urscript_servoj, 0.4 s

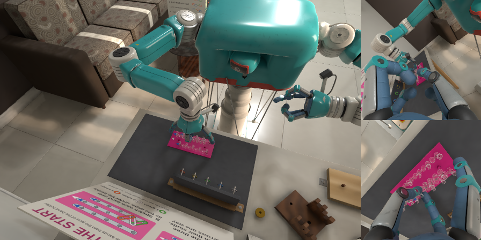R joints 86 48 -62 100 -88 98 -106, 474 -155 53, -1 0 -100, 100 -7 -1, 1, tips 0 -6 123, 75 0 122, 0 8 123, -76 0 122. L joints 59 74 -46 125 -25 37 -154, 368 91 181, -11 -98 -16, -99 10 6, 6, tips 0 0 123, 19 0 91, 0 -19 91, -19 0 91. Torso joints 291. Base. Camera 831 -58 649, -56 -21 -80, -27 96 -6
servoj([1.5084, 0.8431, -1.0866, 1.7442, -1.5303, 1.7129, -1.8555]) # right
rq_move(253) # right
set_thumb([0.000, -0.006, 0.123]) # right
set_index([0.075, 0.000, 0.122]) # right
set_middle([0.000, 0.008, 0.123]) # right
set_ring([-0.076, 0.000, 0.122]) # right
servoj([1.0211, 1.2857, -0.7941, 2.1789, -0.4408, 0.6401, -2.6897]) # left
rq_move(244) # left
set_thumb([0.000, 0.000, 0.123]) # left
set_index([0.019, 0.000, 0.091]) # left
set_middle([0.000, -0.019, 0.091]) # left
set_ring([-0.019, 0.000, 0.091]) # left
set_torso([0.291])
set_base([0.000, 0.000, 0.0000])

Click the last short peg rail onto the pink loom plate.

servoj([1.5004, 0.8348, -1.0922, 1.7403, -1.5416, 1.7037, -1.8524]) # right
rq_move(255) # right
set_thumb([0.000, 0.004, 0.118]) # right
set_index([0.076, 0.000, 0.122]) # right
set_middle([0.000, -0.005, 0.116]) # right
set_ring([-0.075, 0.000, 0.122]) # right
rq_move(243) # left
set_index([0.019, 0.000, 0.090]) # left
set_ring([-0.019, 0.000, 0.090]) # left
set_base([0.000, 0.000, -0.0003])
